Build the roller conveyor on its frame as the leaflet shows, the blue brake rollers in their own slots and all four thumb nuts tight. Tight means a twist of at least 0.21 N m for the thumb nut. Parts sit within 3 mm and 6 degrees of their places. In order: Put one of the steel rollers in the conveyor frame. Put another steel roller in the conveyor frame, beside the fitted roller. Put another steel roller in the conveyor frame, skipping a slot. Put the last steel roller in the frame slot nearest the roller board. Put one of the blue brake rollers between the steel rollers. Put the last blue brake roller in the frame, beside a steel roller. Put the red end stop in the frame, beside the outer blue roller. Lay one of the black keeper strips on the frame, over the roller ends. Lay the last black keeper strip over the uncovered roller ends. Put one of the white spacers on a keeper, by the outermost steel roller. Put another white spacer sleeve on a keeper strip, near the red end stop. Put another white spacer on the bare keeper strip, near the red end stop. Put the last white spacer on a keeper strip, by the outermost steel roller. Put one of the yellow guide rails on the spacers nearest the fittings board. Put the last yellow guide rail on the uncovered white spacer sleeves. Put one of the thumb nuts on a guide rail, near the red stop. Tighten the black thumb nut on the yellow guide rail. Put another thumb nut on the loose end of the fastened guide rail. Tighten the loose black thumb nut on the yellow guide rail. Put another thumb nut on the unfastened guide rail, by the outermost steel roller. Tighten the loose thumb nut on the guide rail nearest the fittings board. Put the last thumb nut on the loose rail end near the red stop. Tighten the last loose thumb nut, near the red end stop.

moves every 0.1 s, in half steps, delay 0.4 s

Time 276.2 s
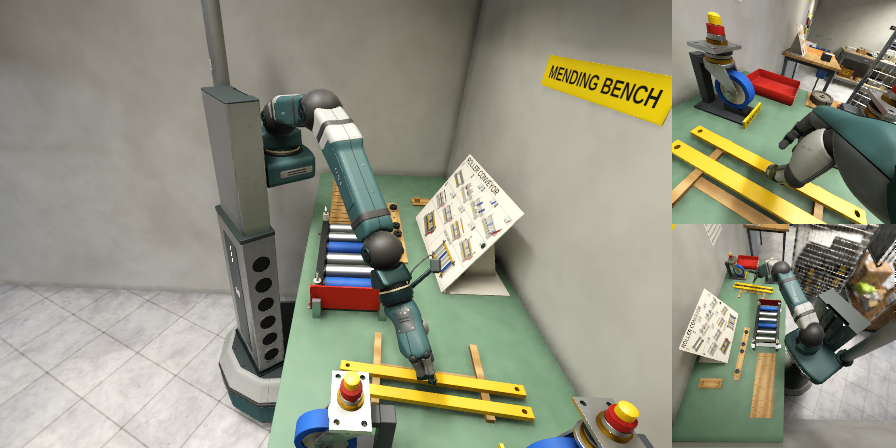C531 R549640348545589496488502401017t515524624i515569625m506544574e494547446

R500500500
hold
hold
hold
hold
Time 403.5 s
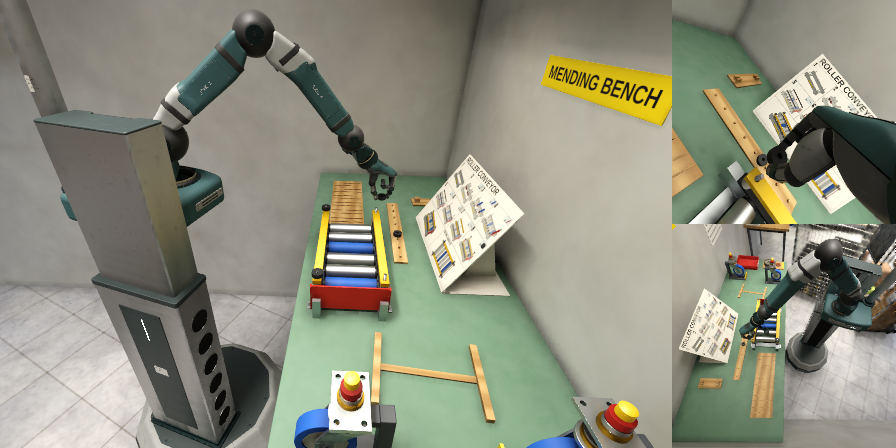C531 R540625497504600502597496524013t515526624i515564626m507544563e453510471

hold
R499498499500500500500
hold
R500500500
hold
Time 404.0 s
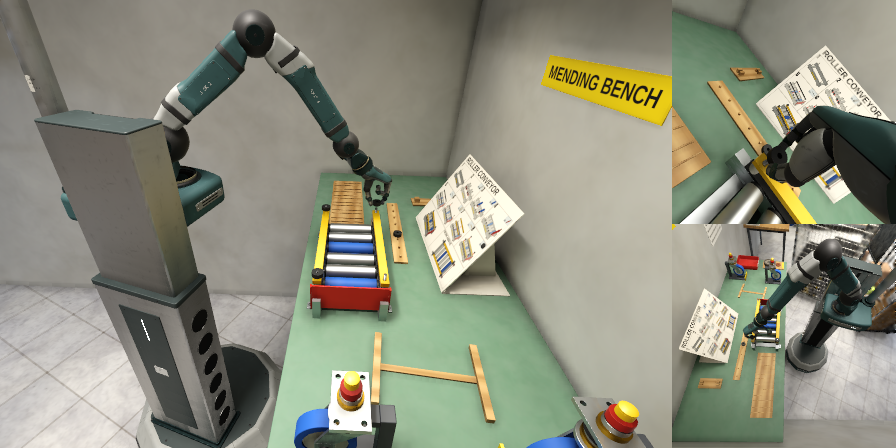C531 R537629495503600501597497523014t515526624i515564626m507545563e453510471

hold
R501508501501500501500
R501516501500502503500
R501518501
R501514501
R500508500
hold
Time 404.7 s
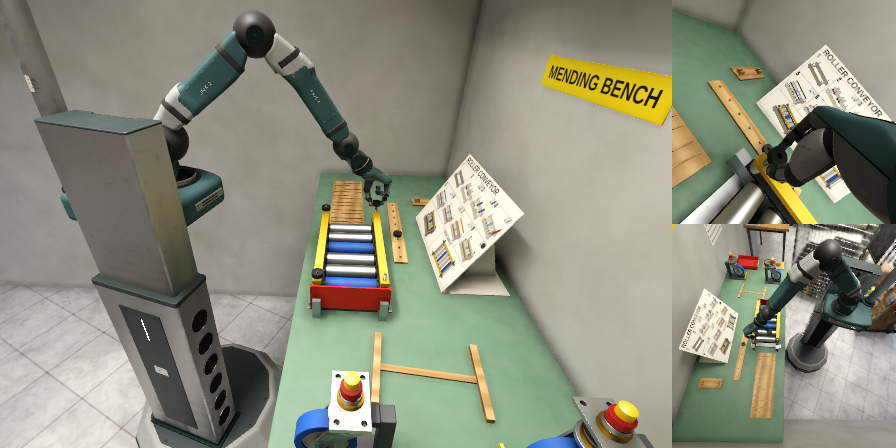C531 R537630495502600501597497523014t515526624i515564626m507545563e454510471

R500500500
hold
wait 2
R500504500
R500508500
R500510500
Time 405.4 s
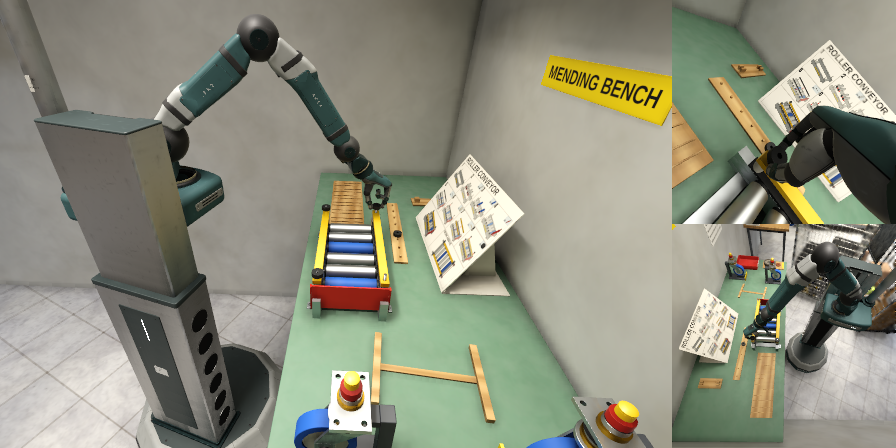C531 R538632496502600501597498523014t515526624i515564626m507545563e455512471

R500508500
hold
hold
hold
R497502500501500499500t500506499i501494499
R497502500500500497500t500502500i500498500
